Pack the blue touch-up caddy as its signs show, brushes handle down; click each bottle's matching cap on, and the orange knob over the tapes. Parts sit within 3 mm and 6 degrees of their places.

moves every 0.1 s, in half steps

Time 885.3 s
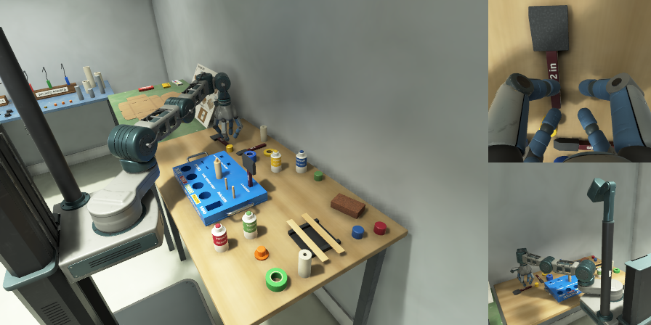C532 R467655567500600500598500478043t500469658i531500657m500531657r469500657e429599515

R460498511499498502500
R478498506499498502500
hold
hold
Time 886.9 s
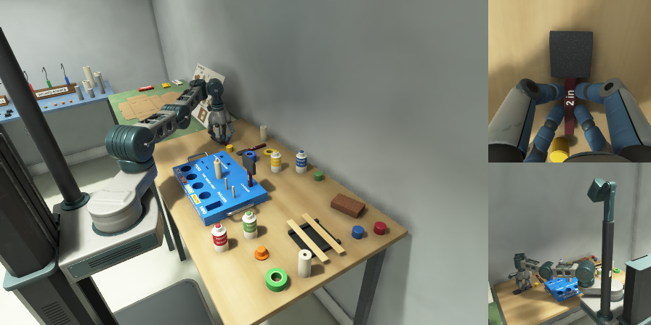C532 R460662569500600501598500480025t500478658i523500658m500523657r477500658e424607516

Rt500511493i482500489m500482490r517500490
R503496499t500512494i481500490m500481490r518500490
R501478498
R501456498m500483491r517500492
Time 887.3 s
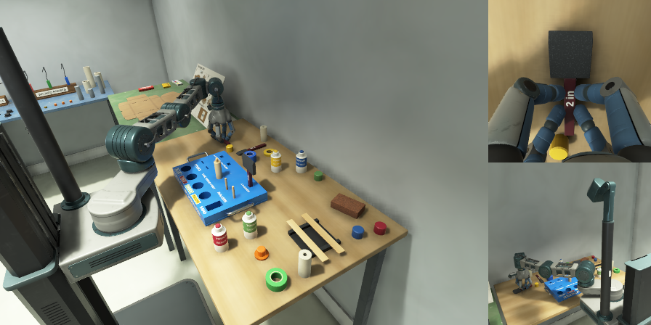C532 R461660569500600500598500480022t500480656i521500656m500521656r479500656e424605516

R501442498
R500450500
R500474500
hold
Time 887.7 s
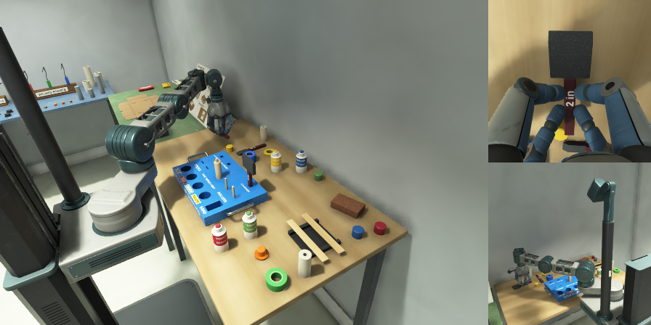C532 R461652569500600500598500480022t500480656i521500656m500521656r479500656e424596516

hold
R502500496500480500500
R503500493500458500500
R506500492500444500500
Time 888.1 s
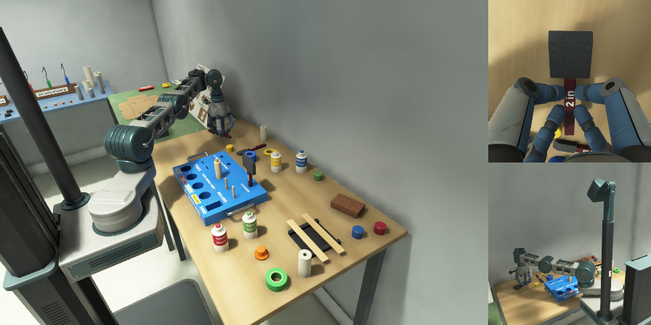C532 R461652568500600500600500500022t500480656i521500656m500521656r479500656e424596516

R506500492499436502500
R507500490500432500500
R507502490500432500500
R505504489500432500500
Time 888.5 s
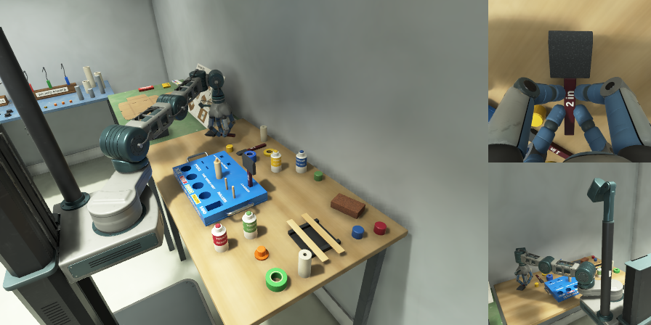C532 R462652566500600500588500547022t500480656i521500656m500521656r479500656e423596515

R507506490500432500500
R507508490500434500500
R507512490500438500500
R506520492500452500500
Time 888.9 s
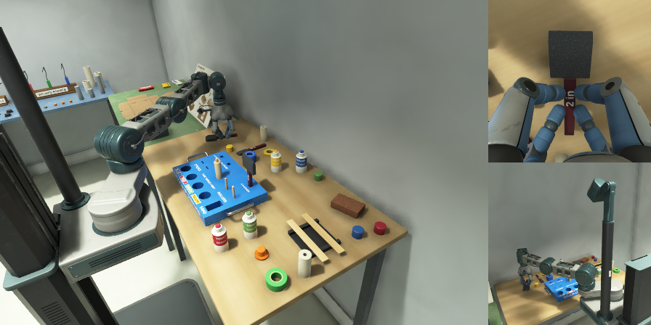C532 R464654564499600500561500579022t500480656i521500656m500521656r479500656e422598513

R502528494500466500500
R501532498
R502532501500496500500
R505524509e518526510
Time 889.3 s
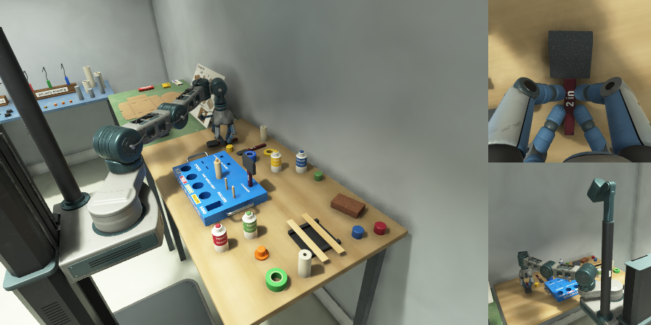C532 R464660564499600500548500588022t500480656i521500656m500521656r479500656e422604513

R503516508e532518516
R499512497500500500500e537512511
R498506490e525508502
R497504492e512504498
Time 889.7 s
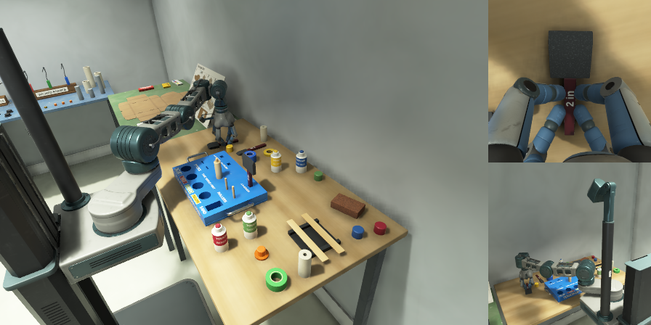C532 R464663564500600501548499588022t500480656i521500656m500521656r479500656e428607515

Re503500499
hold
Rt500509496i485499493m501486493r513499493
Rt500503499i494500498m500495498r505500498
Rt500499500i501500500m500501500r499500500
Rt500497500i503500500m500503500r497500500
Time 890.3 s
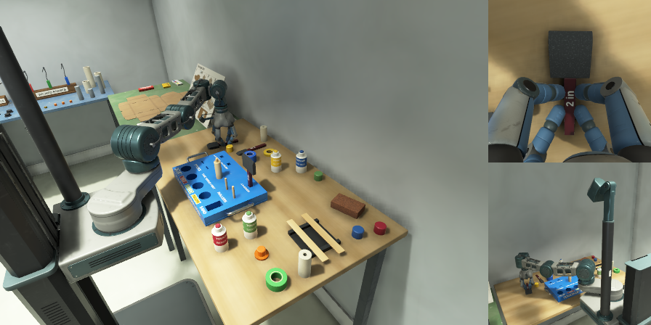C532 R464663563500600501548500588025t500478656i523500657m500522656r478500656e428607515

Rt500495500i505500500m500505500r495500500
Rt500492500i507500500m500507500r493500500
Rt500491501i509500501m500509501r491500501
Rt500492502i508500502m500508502r491500502
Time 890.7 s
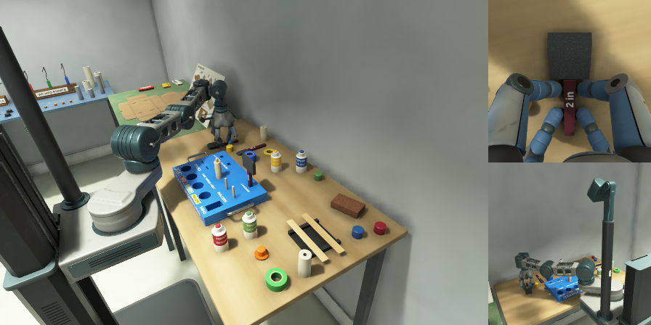C532 R464663563500600500548500588037t500472656i528500656m500528656r473500656e428607515

Rt500494502i507500502m500507502r493500502
Rt500499500i499500500m500499500r500500501
R500502500t500503499i493500498m500493498r506500498
R501486507501508498500t500498500i498500499m500499499r501500499
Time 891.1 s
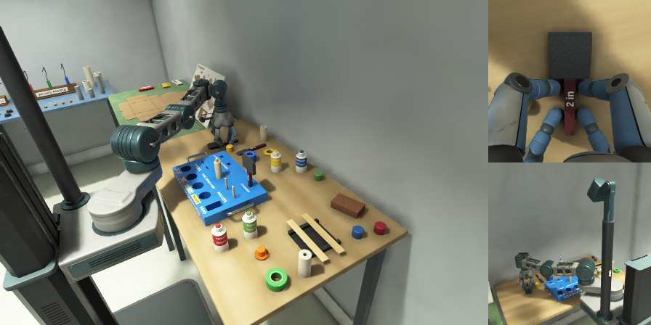C532 R464662563500600500548500588039t500470656i528500656m500528656r471500656e428607515

R501468518502520496500t500486501i513500501m500514501r487500501
R501462529503538493500t500477501i525500502m500525502r475500502
R501470533507554488500t500481500i523500501m500523501r477500501
R499480532510560482500t500489500
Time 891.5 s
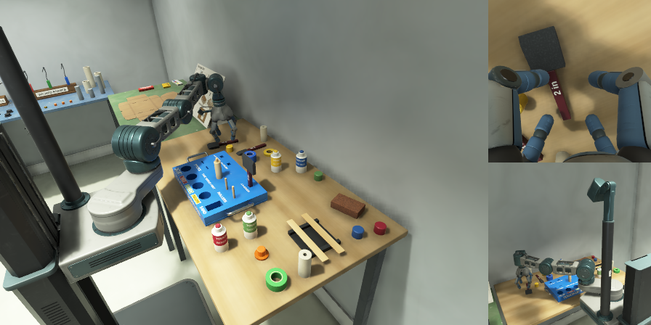C532 R465656569507600503572493569084t500448657i550500658m500550658r449500658e427601516

R493484527513558480500
R491488516512546481500
R494494508511532485500e488510502
R497496503507524488500e507508488
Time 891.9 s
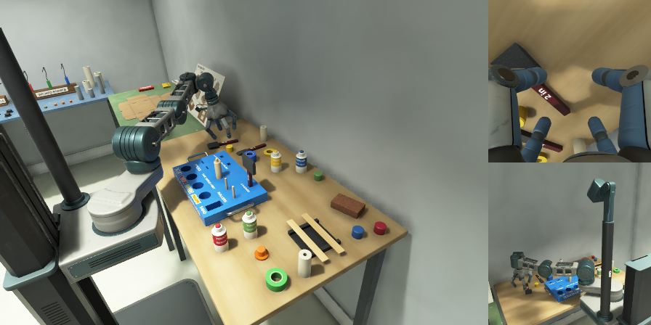C532 R463654573521598507588478542090t500446658i554500658m500554657r445500657e421602517

R498496499508522491500e510506482
R492494499509522489500e502500481
R486496498513528484500e495504472
R485496494518534479500e487508464
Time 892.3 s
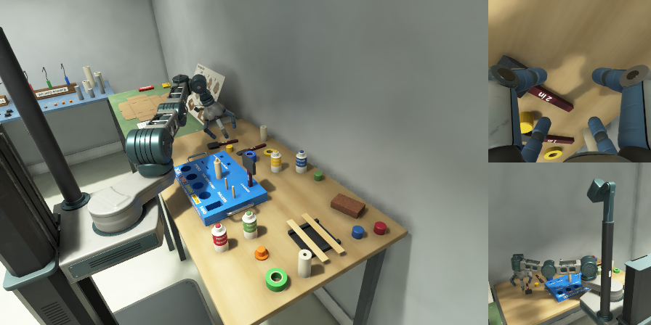C532 R462653572532594510592466522090t500446658i554500658m500554657r445500657e422603513

R481494489524538475500e476512459
R473492486528540471500e468508452
R469494480533542468500e464506441
R468494473538540466500
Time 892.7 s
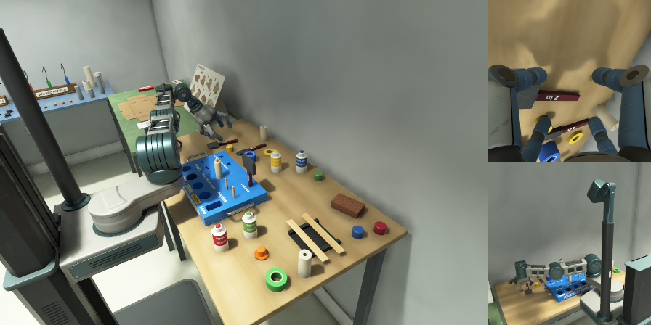C532 R458651569555582516583447485090t500445658i554500658m500554657r445500657e417605502

R465494470541536465500
R464498467541532465500
R467496466541528465500
R468496469538522468500
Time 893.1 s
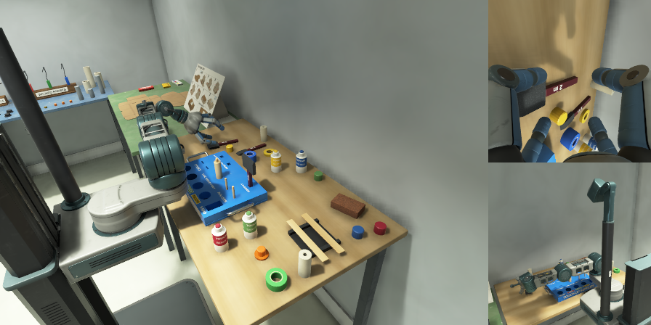C532 R452649562578559522561438451090t500445658i554500658m500554657r445500657e408604491

R474498474529514478500
R488500486515508489500
hold
hold
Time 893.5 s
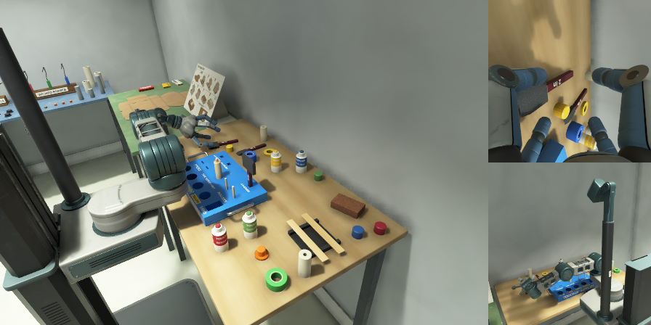C532 R450649560583550524554439442090t500445658i554500658m500554657r445500657e403601488

Re498484499
hold
hold
Re501492498
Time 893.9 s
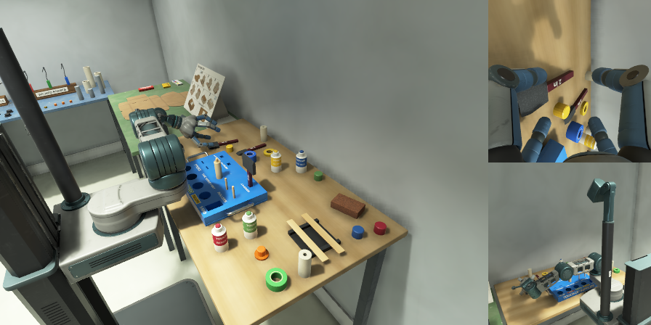C532 R450649560583551524554439442090t500445658i554500658m500554657r445500657e403600488

hold
hold
R503518499501498498500
R503536497
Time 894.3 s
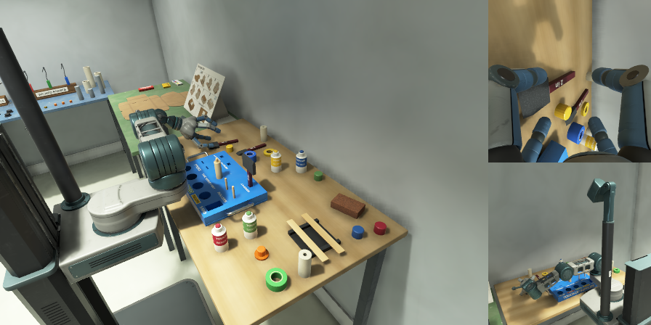C532 R450651560583550525554439442090t500445658i554500658m500554657r445500657e403600488

R503538497
R501528498
R500514500
R500510500
